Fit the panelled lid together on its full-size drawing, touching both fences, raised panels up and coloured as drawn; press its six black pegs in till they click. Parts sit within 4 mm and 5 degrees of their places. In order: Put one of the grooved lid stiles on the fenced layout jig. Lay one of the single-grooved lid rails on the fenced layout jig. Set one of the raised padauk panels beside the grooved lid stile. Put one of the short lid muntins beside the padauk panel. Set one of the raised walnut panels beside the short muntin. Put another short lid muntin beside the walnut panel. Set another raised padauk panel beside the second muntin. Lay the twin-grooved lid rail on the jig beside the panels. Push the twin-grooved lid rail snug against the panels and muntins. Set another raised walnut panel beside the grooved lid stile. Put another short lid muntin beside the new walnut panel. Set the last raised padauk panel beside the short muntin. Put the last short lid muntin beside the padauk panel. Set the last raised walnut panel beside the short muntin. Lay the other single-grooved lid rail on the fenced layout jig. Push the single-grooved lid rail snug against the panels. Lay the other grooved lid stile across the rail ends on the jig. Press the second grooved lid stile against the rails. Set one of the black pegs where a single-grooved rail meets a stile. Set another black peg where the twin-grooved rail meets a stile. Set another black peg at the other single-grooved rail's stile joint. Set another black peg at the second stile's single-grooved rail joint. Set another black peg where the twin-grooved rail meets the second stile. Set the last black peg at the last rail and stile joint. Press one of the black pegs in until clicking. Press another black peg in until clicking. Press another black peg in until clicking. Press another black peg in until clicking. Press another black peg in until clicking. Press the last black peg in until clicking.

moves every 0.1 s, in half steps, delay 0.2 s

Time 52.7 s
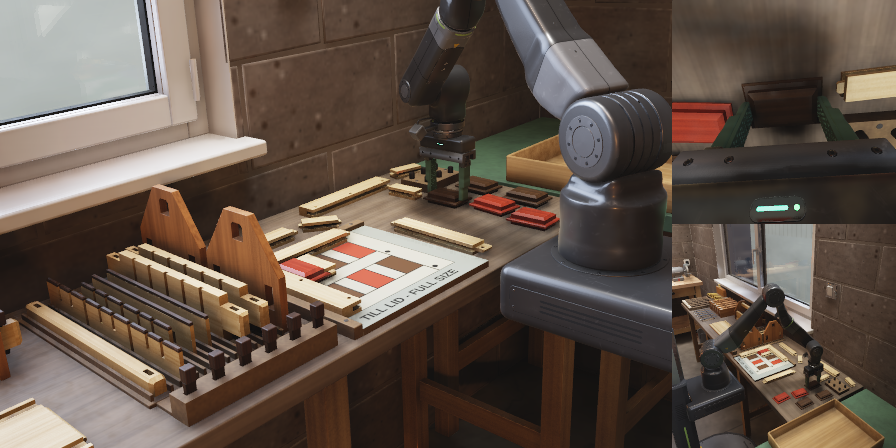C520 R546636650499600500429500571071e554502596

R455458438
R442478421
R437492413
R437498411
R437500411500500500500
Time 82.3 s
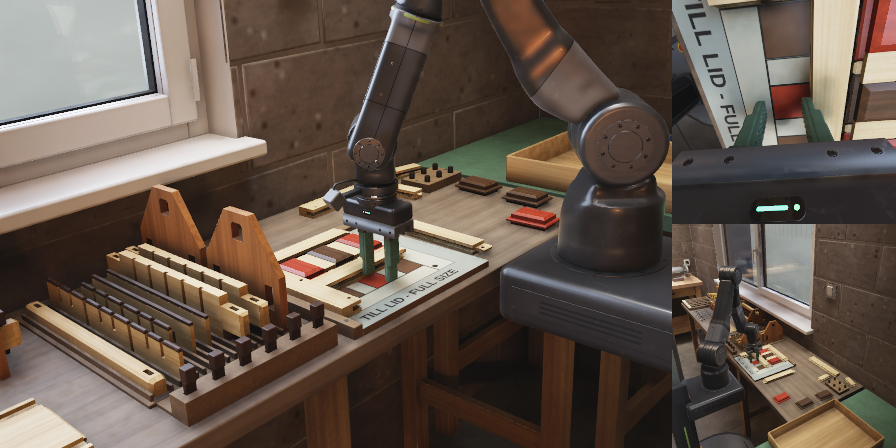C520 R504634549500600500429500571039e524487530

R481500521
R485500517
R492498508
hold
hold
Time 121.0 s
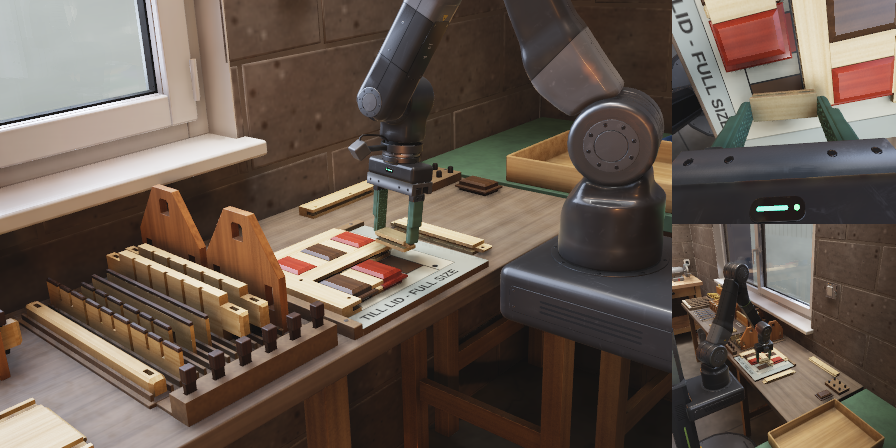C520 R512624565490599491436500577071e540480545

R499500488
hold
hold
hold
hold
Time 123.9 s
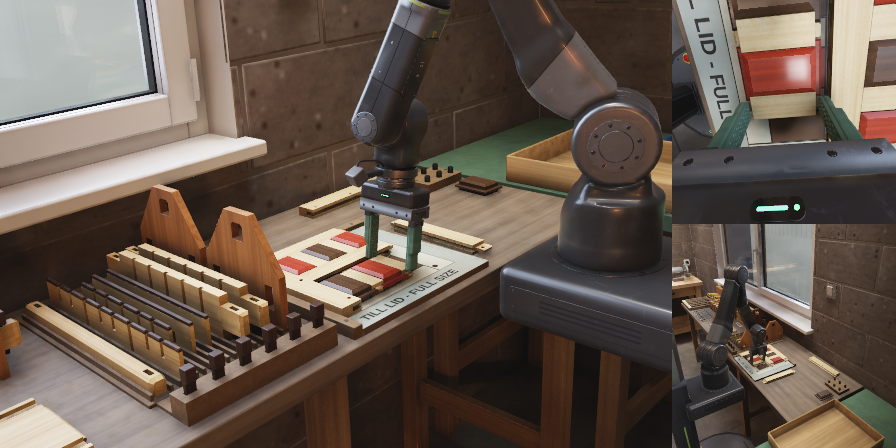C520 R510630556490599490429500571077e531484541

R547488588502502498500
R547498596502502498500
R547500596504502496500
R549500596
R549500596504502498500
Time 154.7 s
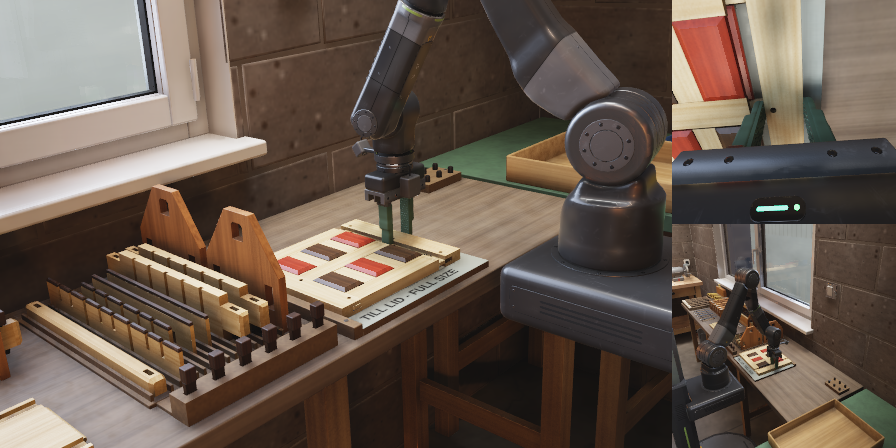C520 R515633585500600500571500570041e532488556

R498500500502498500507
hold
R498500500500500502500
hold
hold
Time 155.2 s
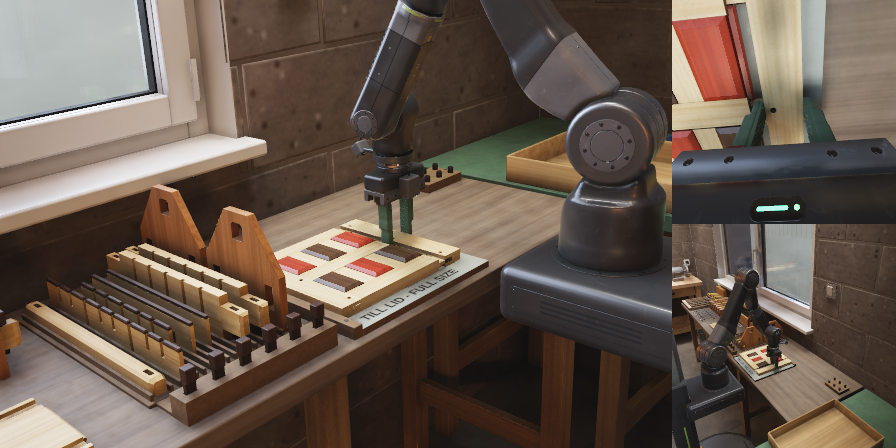C520 R514633585500600500571500571050e531488556

R502496500
R502480500
R506468502
R527474519
R548490540
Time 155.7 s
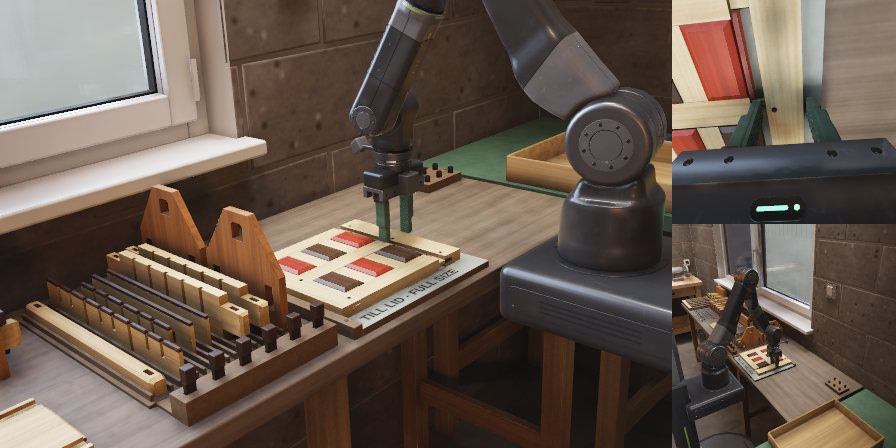C520 R514630586500600500571500571048e533487556

R555500549
R548504544
R531520526
R510536507
R492530492
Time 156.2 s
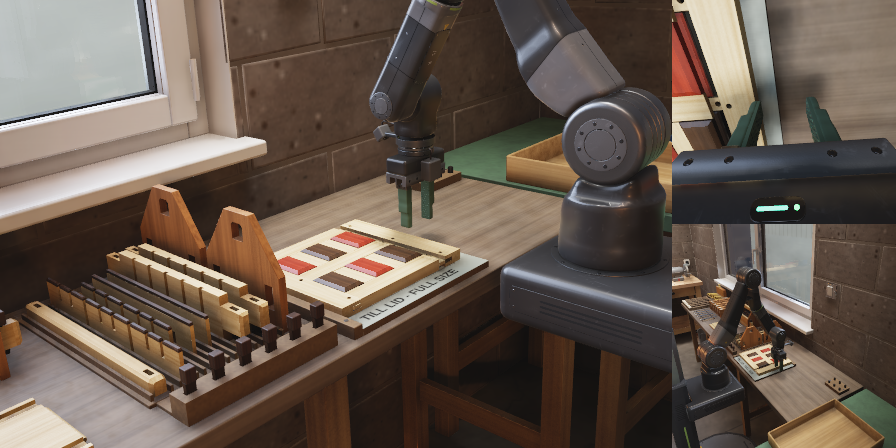C520 R525629596499600500571501571048e540485561

R481510483
R479498481
R481498481
R487500489
hold
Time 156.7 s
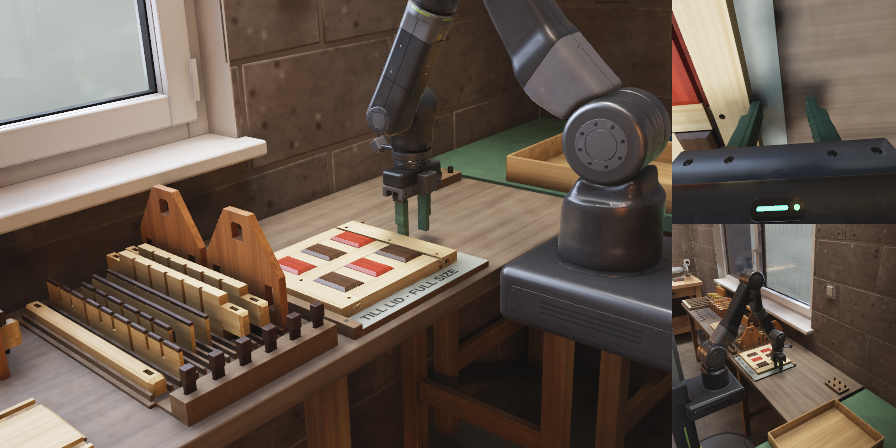C520 R522634593500600500571500571048e535489563

hold
R498498498
R496498496
hold
hold
R502498502
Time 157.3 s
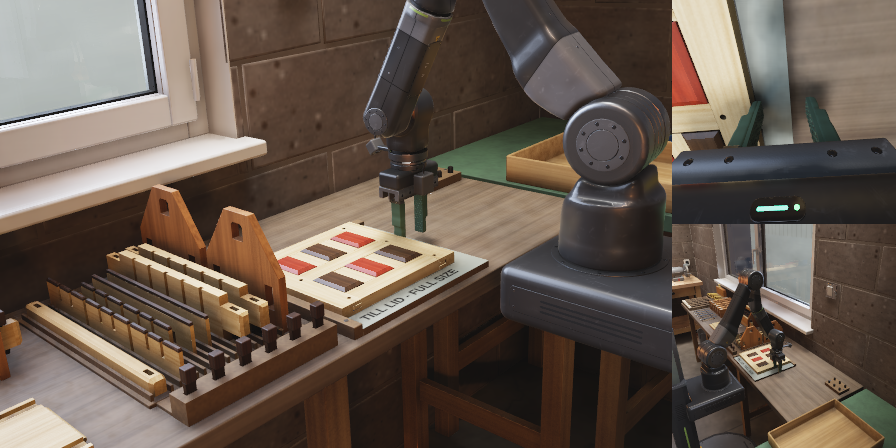C520 R521634592500600500571500571047e534489562

R506494506
R506468506
R507444510500500500478
R510442534
R513456565
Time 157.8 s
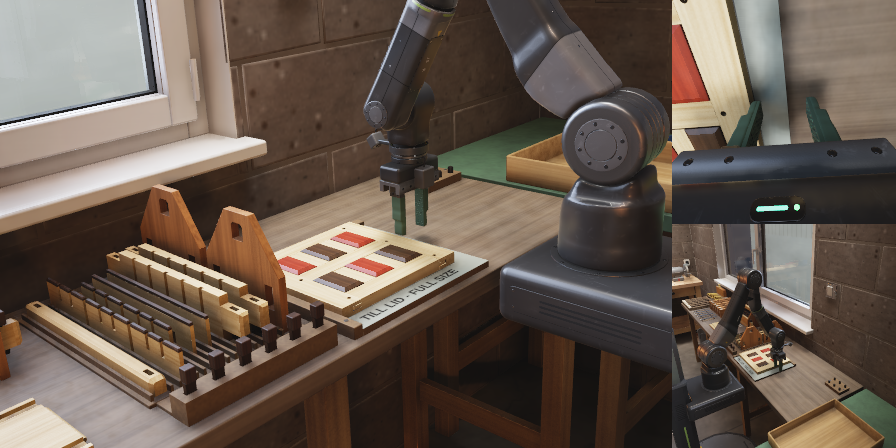C520 R522630593500600500571500571048e537487561

R519478587
R521494595
R521502597
R521502597
R521502597
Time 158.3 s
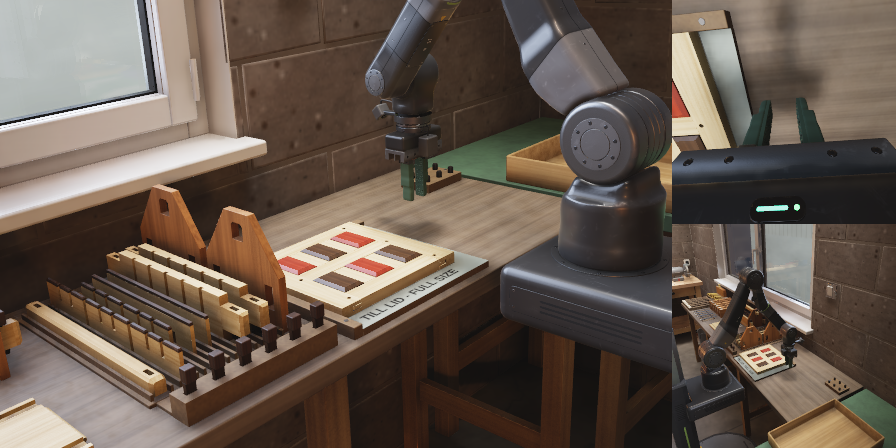C520 R526622614500600500571500571026e546485567

R521500597
R521500597
R521502597
R519502597
R519500597
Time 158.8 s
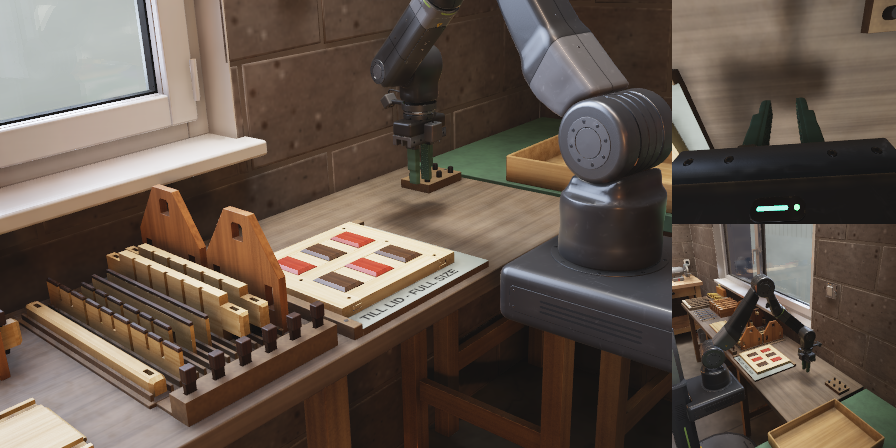C520 R532623641500600500571500571026e549492582

R521500597
R521502593
R516500581
R511500563
R508498534
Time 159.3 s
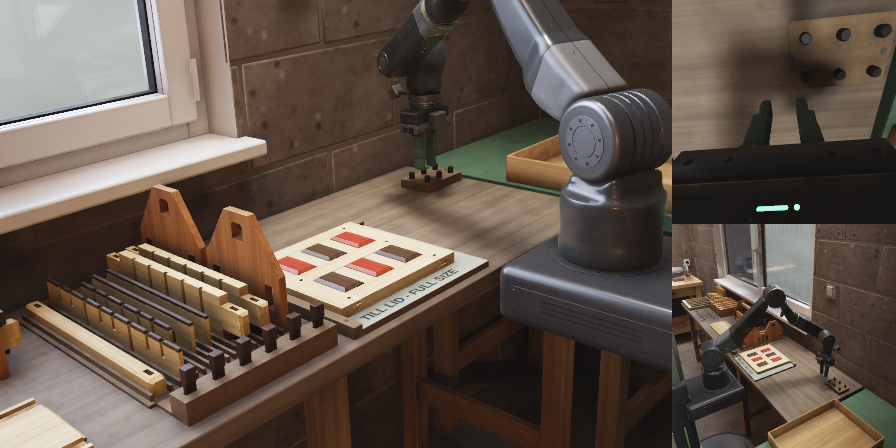C520 R537624667500600500571500571026e552504596

hold
R500496498
hold
hold
hold
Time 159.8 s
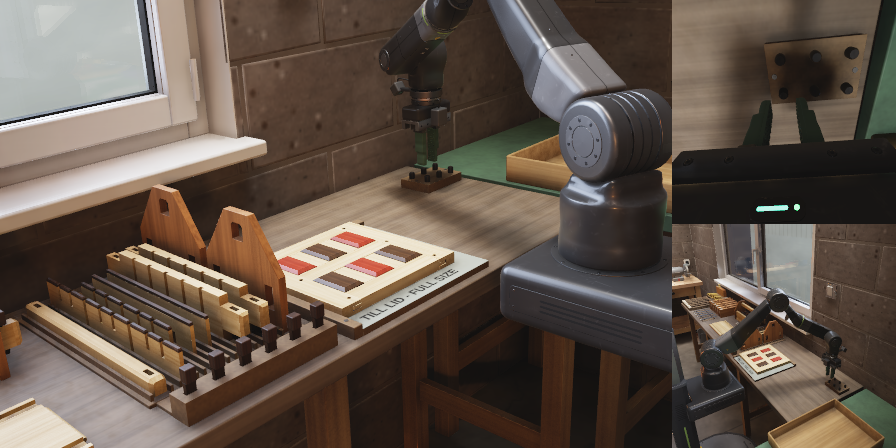C520 R538623674500600500571500571026e553509601

hold
R500498496
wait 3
R500518498
R500536498
R500544496
R500538498
R500524496
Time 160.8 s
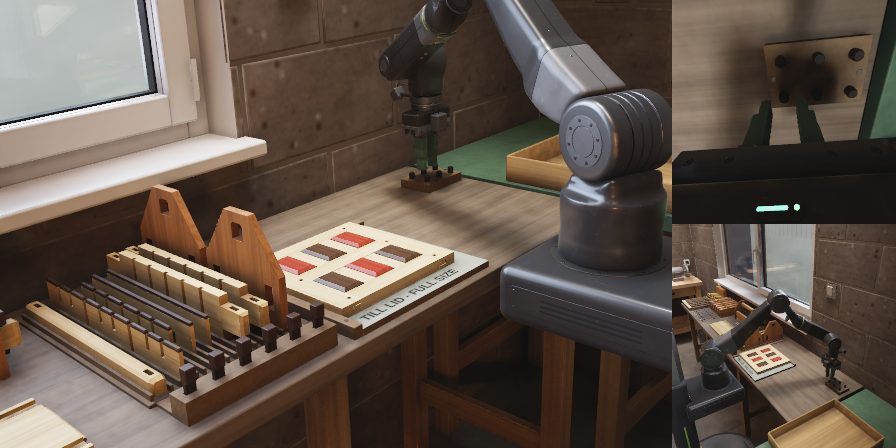C520 R538628673500600500571500571026e552511602

hold
hold
R500496498500500500474
hold
hold
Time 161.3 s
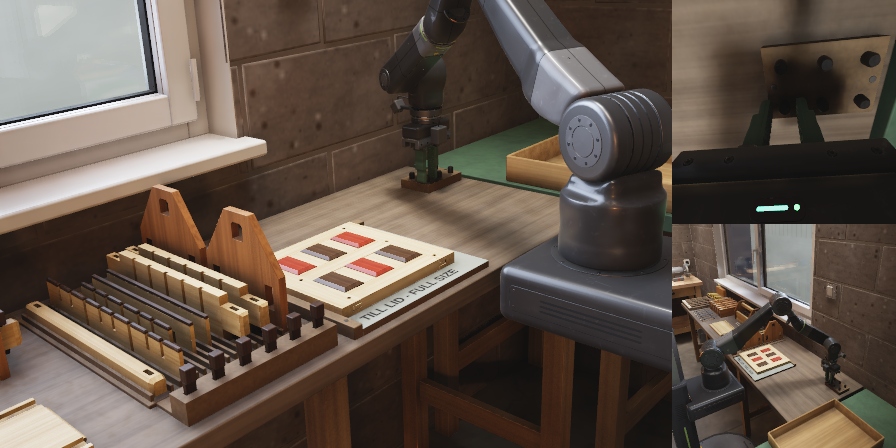C520 R538633673500600500571500571026e551514604

hold
hold
hold
hold
hold
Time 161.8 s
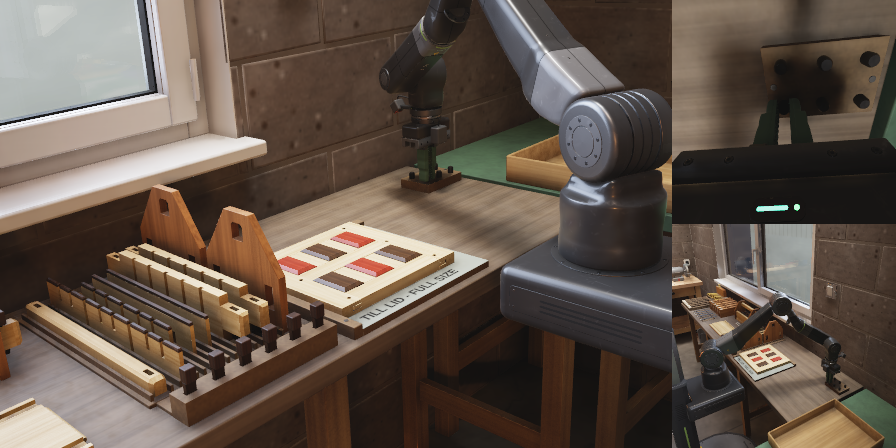C520 R538633673500600500571500571011e551514604

R500466498
R498436494
R485424475
R468434454
R450458433
R440486419
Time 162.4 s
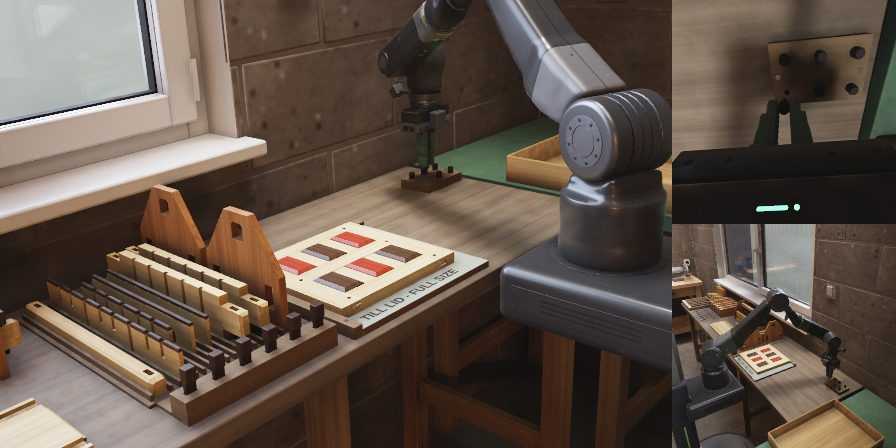C520 R537623671500600500571500571011e552507599

R437498413
R437498413
R437498415
R437500415
R437500415
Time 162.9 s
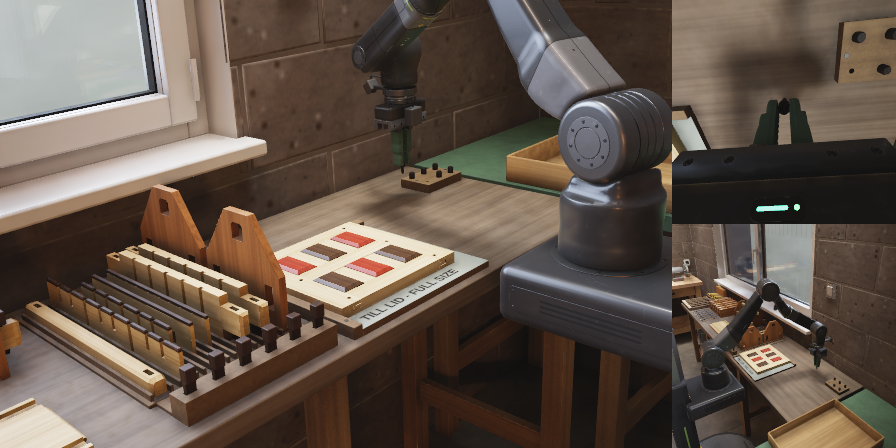C520 R521618651500600500571500571011e545497586

R437498415
R437498415
R437498415
R437498415
R439498415
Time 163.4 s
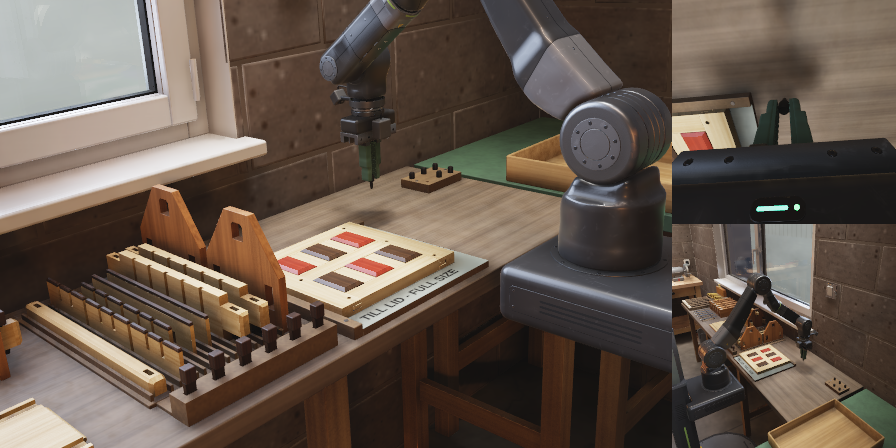C520 R504618628500600500571500571011e537493573

R439498415
R437498415
R437498415
R440498417
R440498417
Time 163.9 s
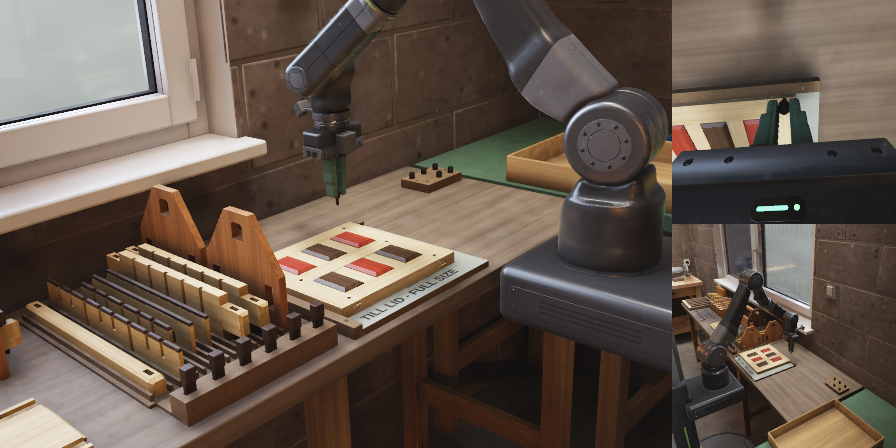C520 R486618605500600500571500571011e529491559

R440500417
R439500415
R437500415
R438500417
R442504419
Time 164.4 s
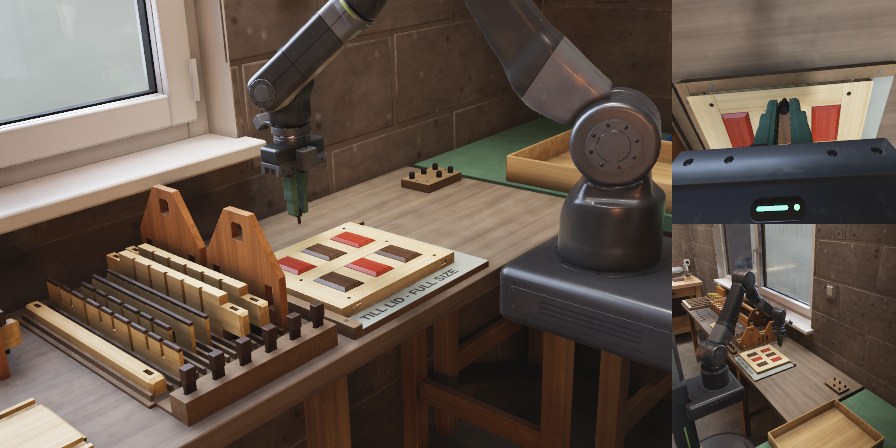C520 R469618583500600500571500571011e522492546

R450512433
R463518448
R480514471
hold
hold
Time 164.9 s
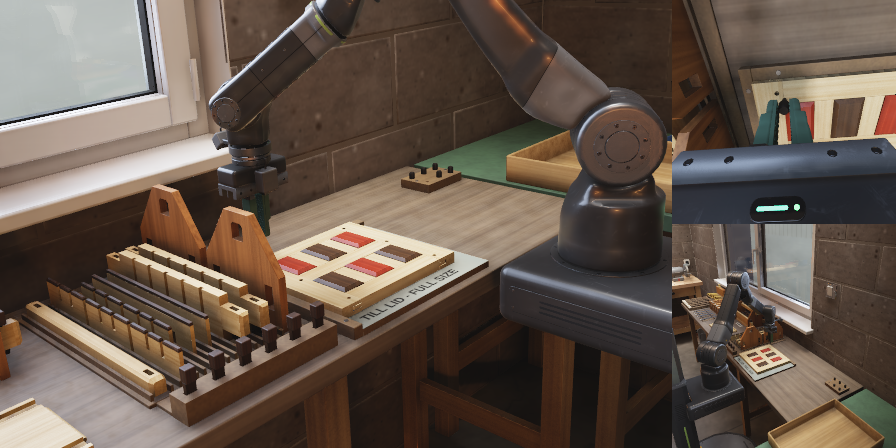C520 R454620563500600500571500571011e514496536

hold
hold
hold
R504498502
R504498504
hold
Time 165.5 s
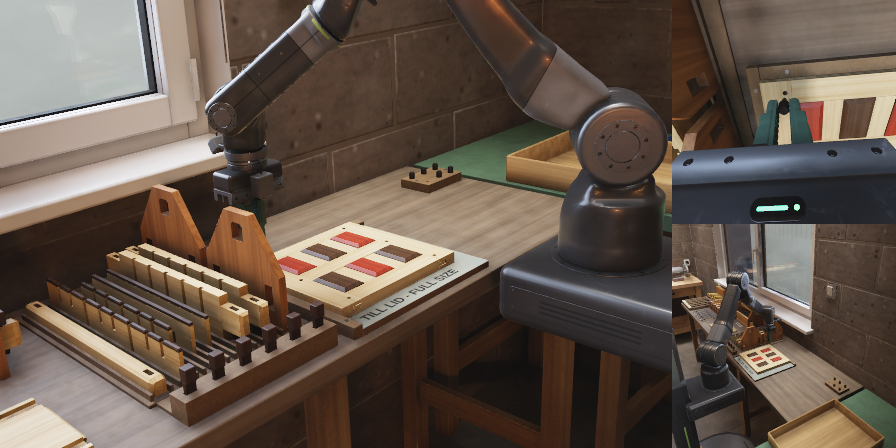C520 R453621562500600500571500571011e513497535

hold
hold
R504512498
R504524498
R504526498
R502520500
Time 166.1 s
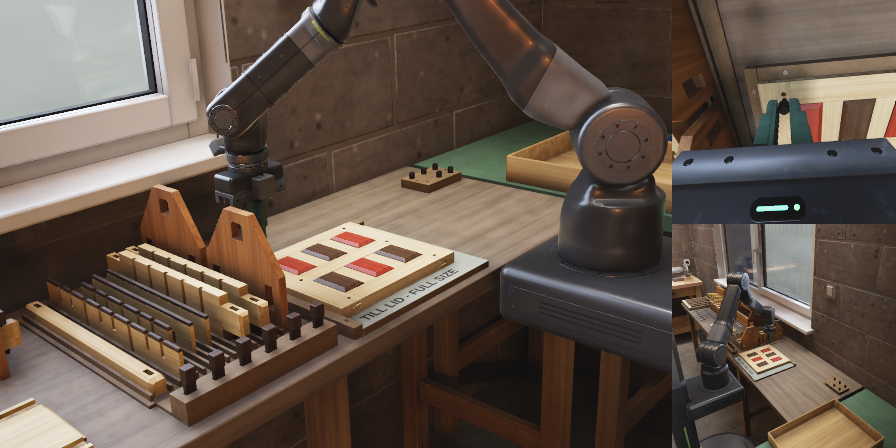C520 R454623562500600500571500571011e513497535

R502516500
R502514500
R502508500
hold
hold
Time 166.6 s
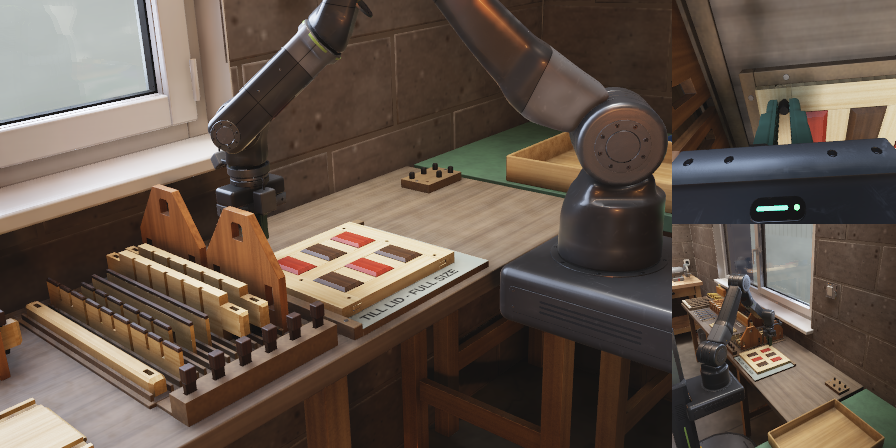C520 R454628562500600500571500571011e510500536

hold
R502500500500500500511
hold
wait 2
R506482504500500502503
R511456511
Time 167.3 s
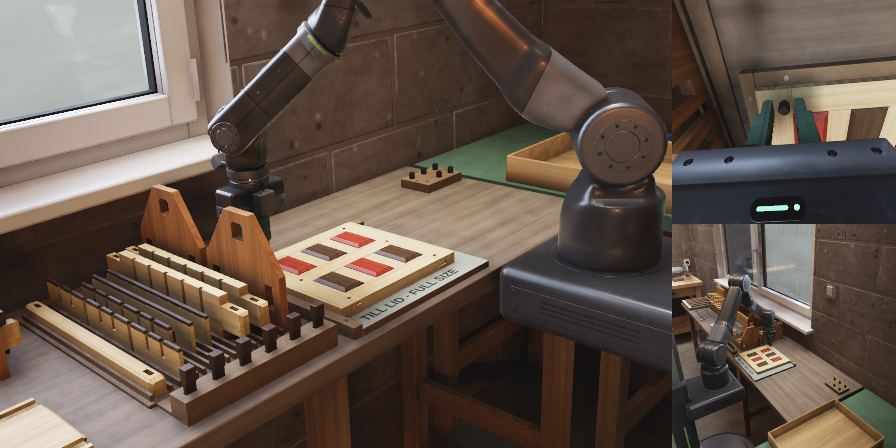C520 R454629562500600500571500571022e510501536

R524454535
R546476566
R559496587
R561500593
R561500591
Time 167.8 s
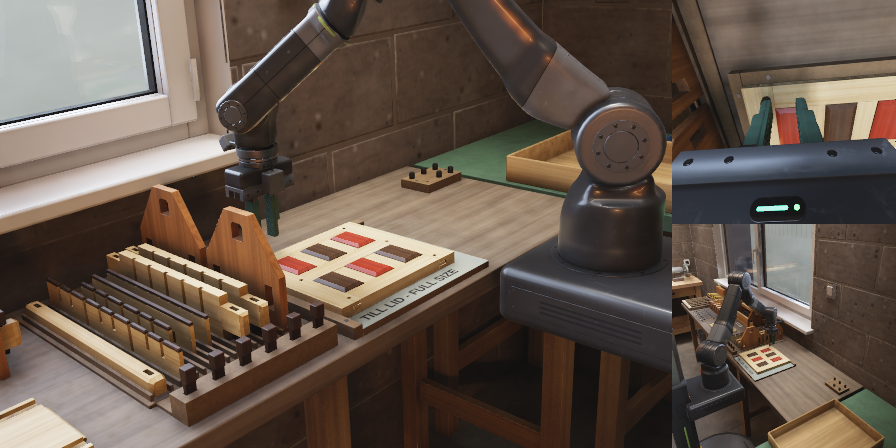C520 R459622570500600500571500571025e515496540

R561498591
R561500591
R563500593
R563500591
R561500591
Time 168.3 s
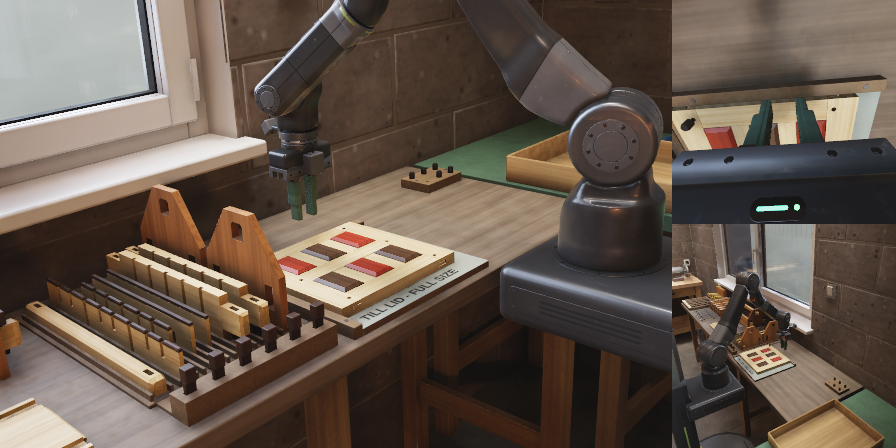C520 R475622595499600500571501571025e522494554

R561500591
R561500593
R561500591
R561500591
R559500591
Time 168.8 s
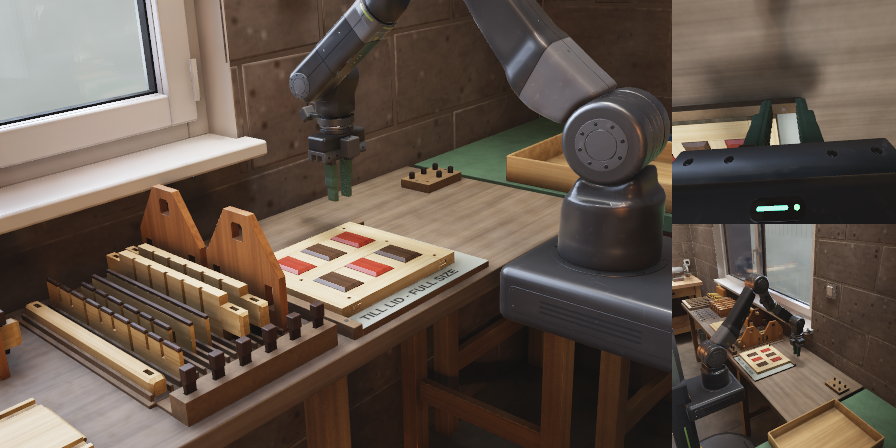C520 R491622620499600500571501571025e529496569

R559500591
R561500589
R561500591
R559500591
R559500589
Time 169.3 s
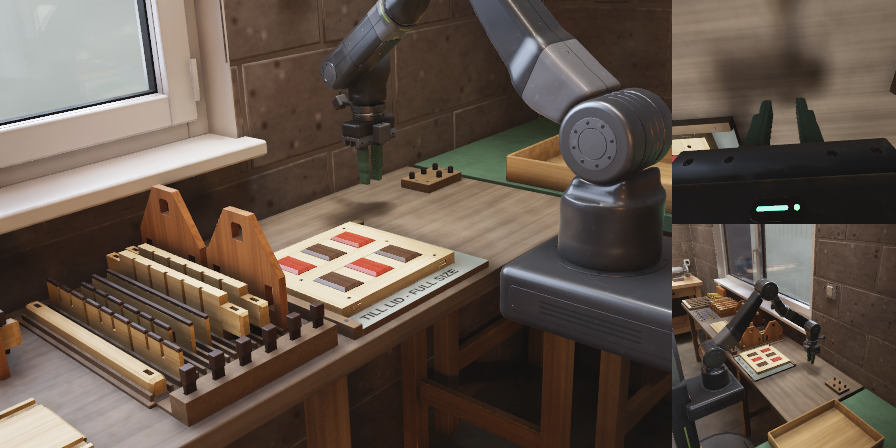C520 R508623645500600500571501571025e537501584

R559500589
R561500591
R556500583
R548500570
R530498546
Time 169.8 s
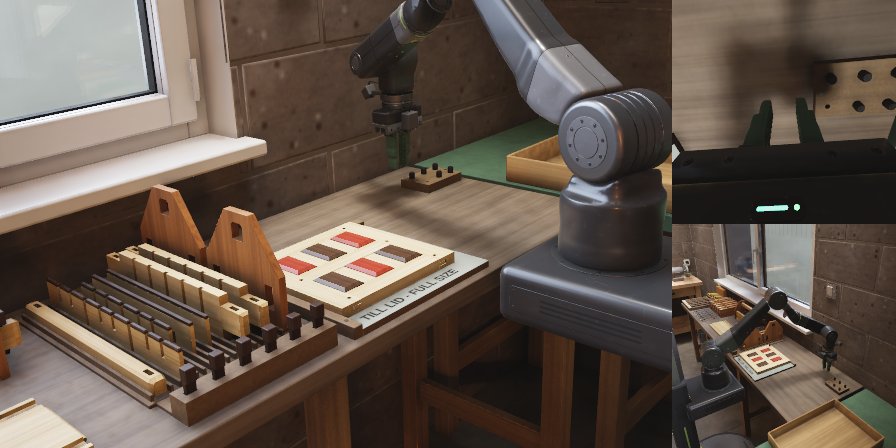C520 R524623670500600500571501571025e546510598

R513498519
R502498502
hold
hold
hold
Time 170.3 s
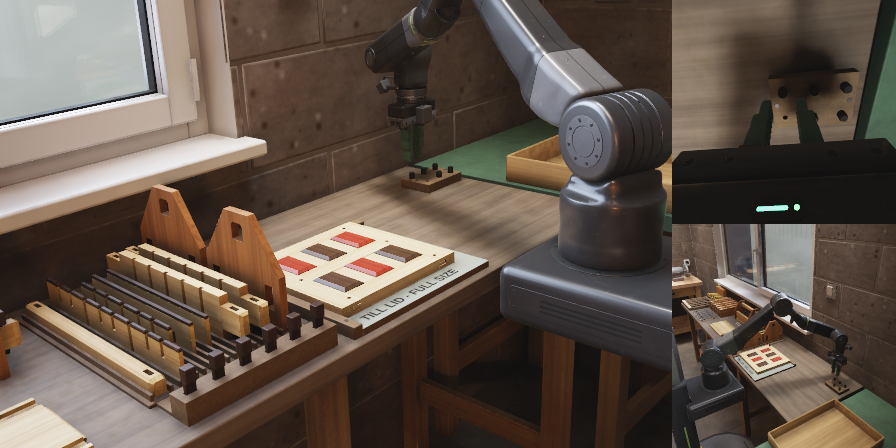C520 R531623681500600500571500571025e549516605

hold
R498498494
hold
R498498496
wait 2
R500516498
R500536498
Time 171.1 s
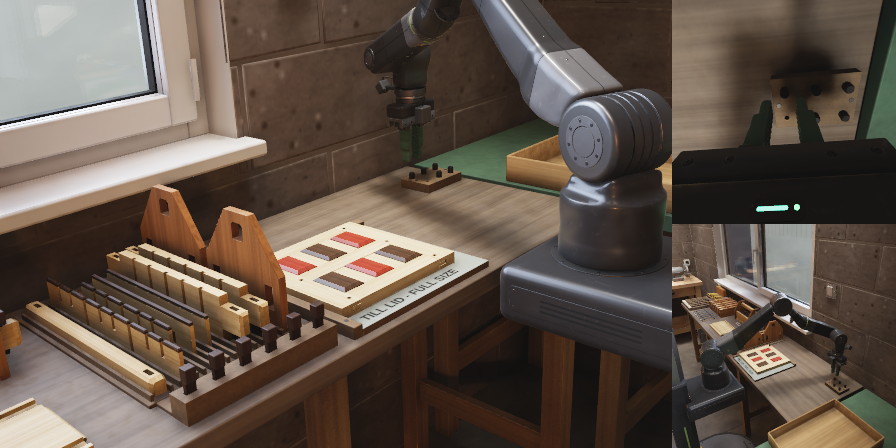C520 R531623681500600500571500571025e549515604

R500546498
R500540498
R500522498
hold
R500498498
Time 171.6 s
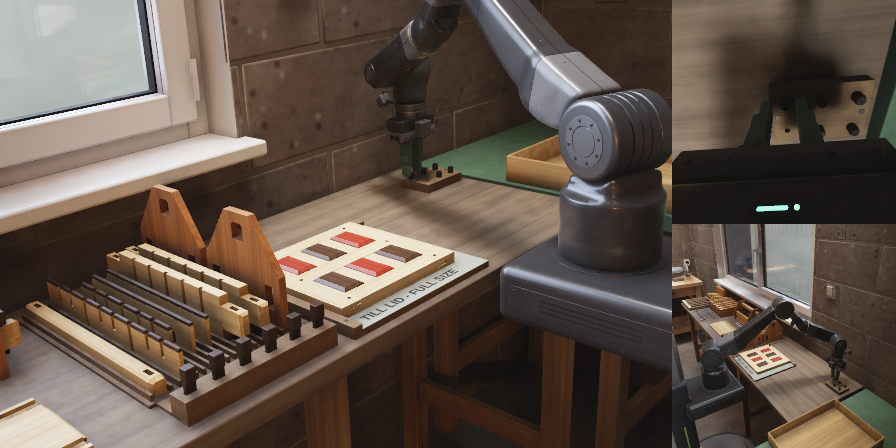C520 R530632681500600500571500571025e548520607

R500498498500500500475
hold
hold
hold
hold
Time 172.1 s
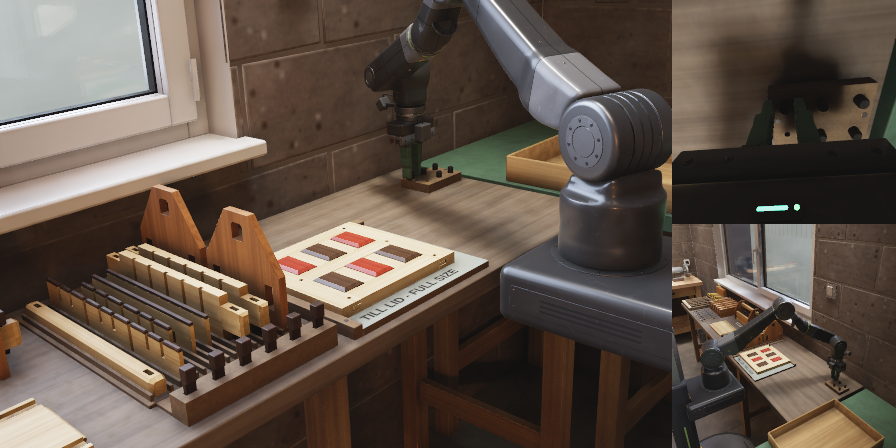C520 R530633681500600500571500571013e548521607

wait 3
R500466498
R500436494
R490422470
R479434445
R468458424
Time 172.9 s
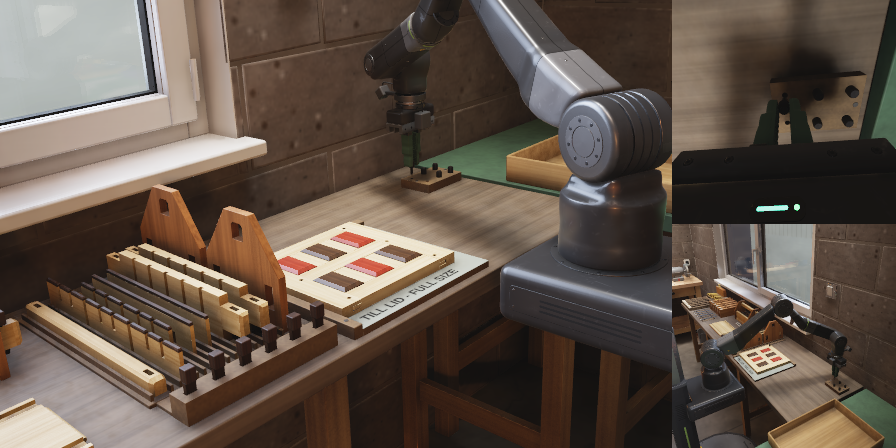C520 R530625680500600500571500571011e549517605

R463486410
R461498404
R461498402
R461498402
R461498402
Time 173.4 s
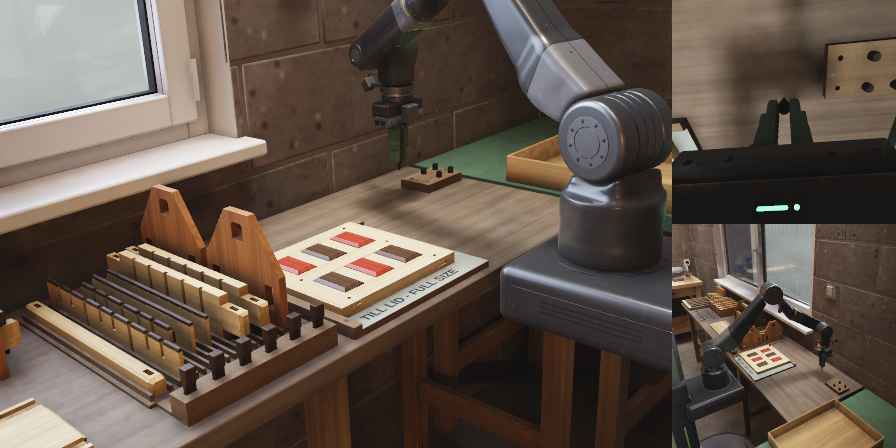C520 R521618658500600500571500571011e546502591

R461498402
R461498402
R461498404
R461498404
R461498402500500500500
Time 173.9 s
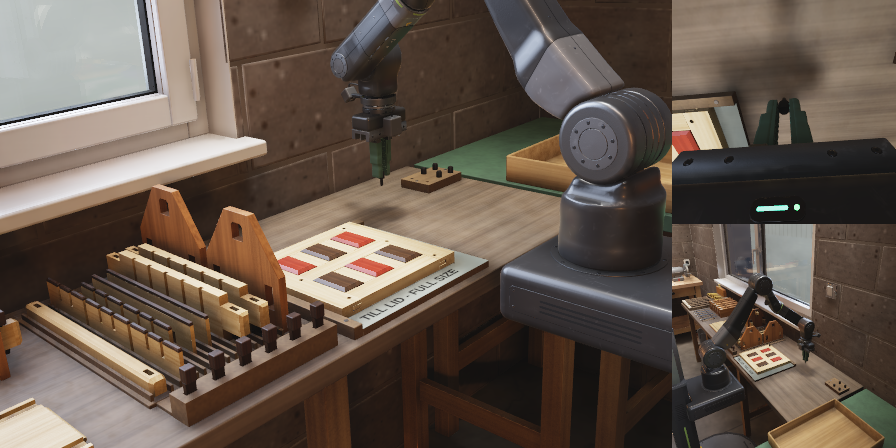C520 R510618632500600500571500571011e541493576

R461498402
R461500404
R461500404
R463498404
R463498404
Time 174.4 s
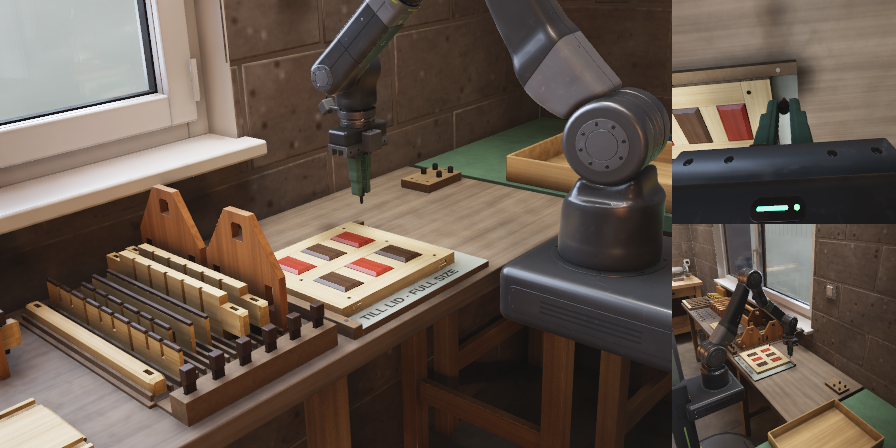C520 R499618606500600501571499571011e536488561

R463498404
R461500404
R461500404
R461498404
R463498404
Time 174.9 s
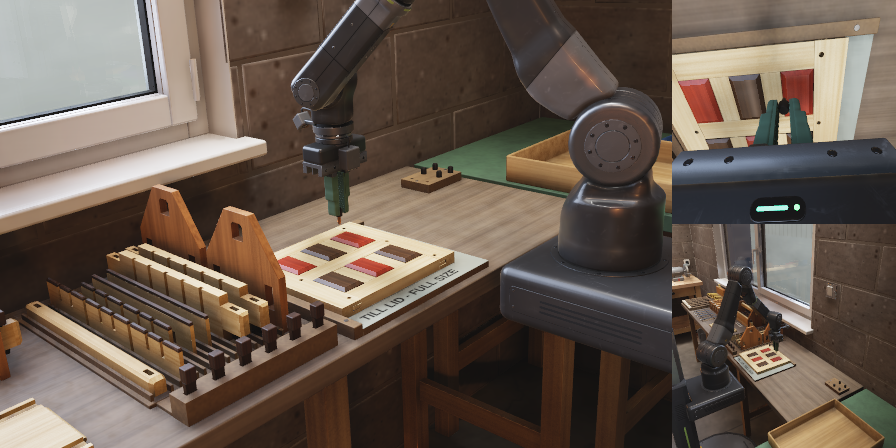C520 R488618580500600501571499571011e531485546

R463498404
R463500404
R465504408
R470514421
R477520439
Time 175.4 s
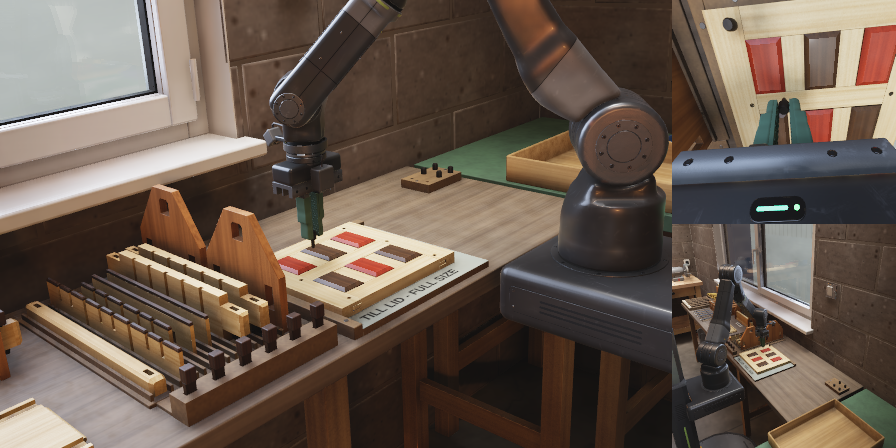C520 R477618554500600501571499571011e527485532

R488514467
hold
hold
R502498502
hold
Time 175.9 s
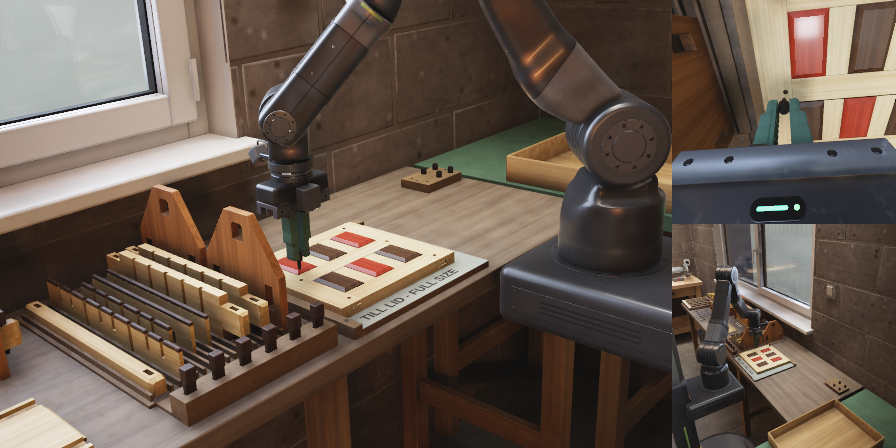C520 R473621543500600500571500571011e523487524

R502498502
R504498504
hold
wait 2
R504514500
R504526500
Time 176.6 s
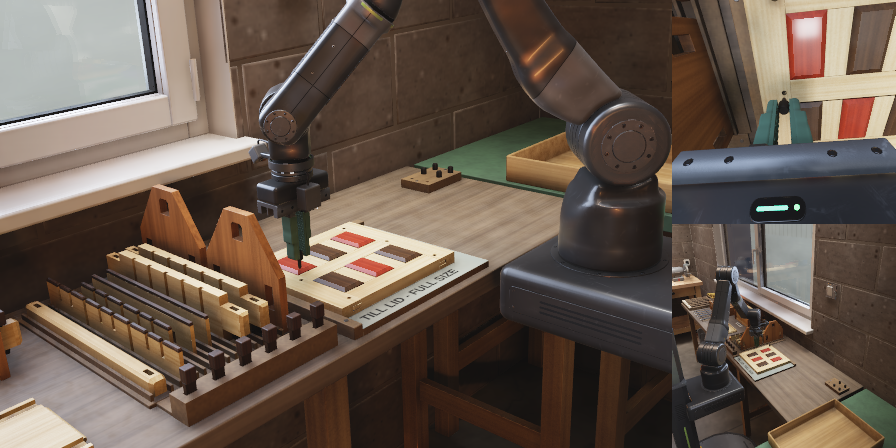C520 R473621543500600500571500571011e523487525

R504528502
R502520502
R502516500
R502514500
hold
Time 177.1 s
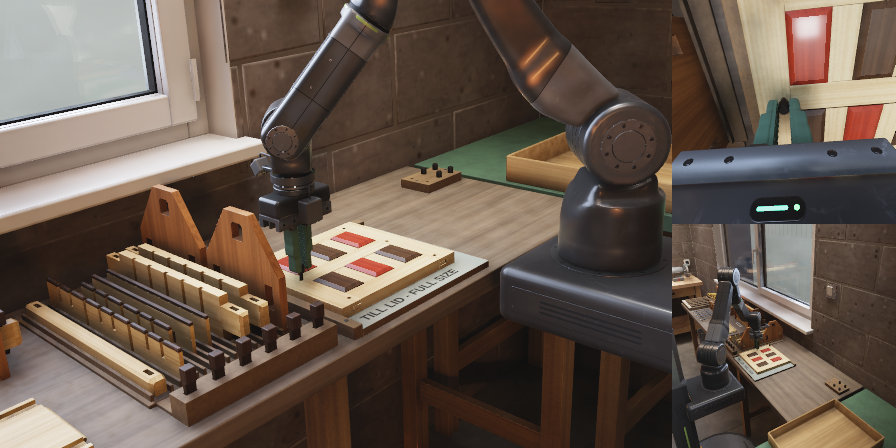C520 R473627543500600500571500571011e520490525

hold
hold
R502502500500500500511
hold
hold
hold
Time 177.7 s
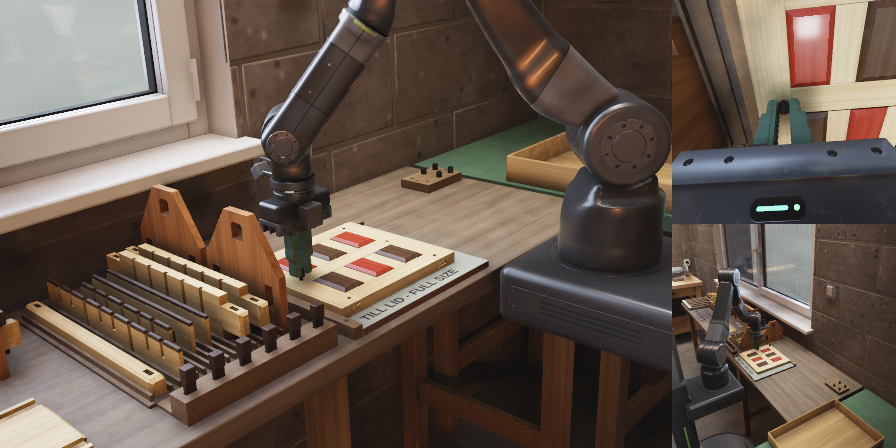C520 R473629543500600500571500571011e518491525

hold
hold
R504492502500500500503
R506470508
R511452517
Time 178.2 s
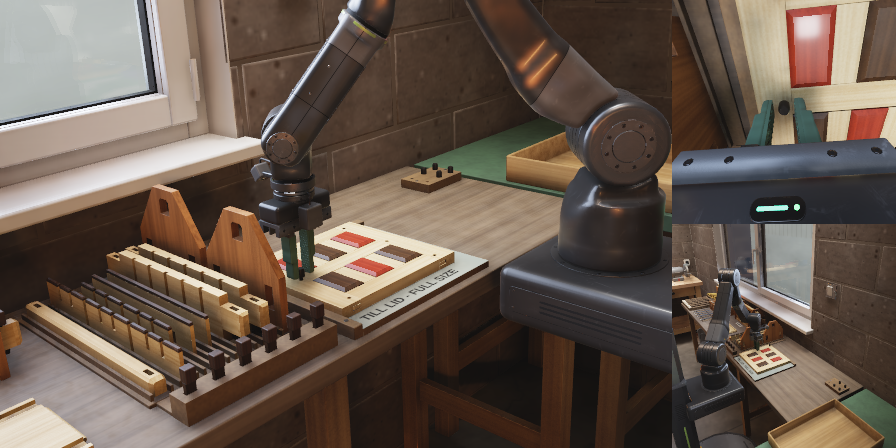C520 R473629543500600500571500571025e518492525

R526462547
R542486576
R551500591
R551500591
R551500591
